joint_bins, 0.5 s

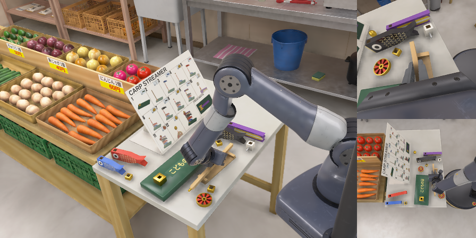R joints -39 66 84 -55 63 -32, 484 130 26, 28 -71 -64, -93 -37 0, 13. Torso joints 487. Base. Camera -344 717 948, 72 -37 -59, -51 -85 -10

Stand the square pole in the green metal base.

128 116 132 132 129 121 0 128 128 128 128
